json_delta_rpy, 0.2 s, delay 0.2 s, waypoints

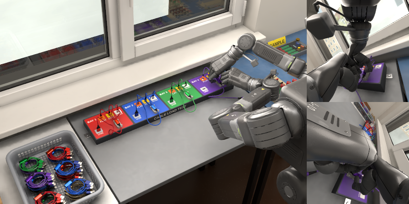R 588 -73 45, 19 -1 -98, 8 100 1, 11, tips 17 29 106, 17 66 108, 6 44 74, -10 40 66, -21 39 60. L 550 -82 73, 68 15 -72, -61 -42 -67, 0, tips 21 -44 80, 17 -47 124, 6 -43 75, -10 -40 66, -22 -39 59. Base. Camera -462 888 1160, 64 -38 -67, -51 -86 0

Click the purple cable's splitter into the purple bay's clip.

{"right": {"position": {"x": -0.3, "y": 0.1, "z": -0.5}, "rotation": {"roll": -0.1, "pitch": 0.6, "yaw": 0.2}, "thumb": {"thumb_x": 0.0, "thumb_y": -0.3, "thumb_z": 0.1}, "index": {"index_x": -0.5, "index_y": 0.0, "index_z": 0.0}, "middle": {"middle_x": -0.7, "middle_y": 0.4, "middle_z": 0.0}, "ring": {"ring_x": 0.1, "ring_y": 0.2, "ring_z": 0.1}, "little": {"little_x": -0.2, "little_y": 0.9, "little_z": -0.3}}, "left": {"position": {"x": -0.8, "y": 0.8, "z": 0.2}, "rotation": {"roll": -0.2, "pitch": 0.3, "yaw": -0.4}, "thumb": {"thumb_x": 0.6, "thumb_y": -1.0, "thumb_z": 0.4}, "index": {"index_x": -0.4, "index_y": 0.0, "index_z": -0.1}, "middle": {"middle_x": 0.0, "middle_y": -0.3, "middle_z": 0.2}, "ring": {"ring_x": 0.0, "ring_y": 0.0, "ring_z": -0.1}, "little": {"little_x": 0.3, "little_y": -0.7, "little_z": 0.5}}, "base": {"forward": 0.1, "left": 0.1, "turn_left": 0.1}}
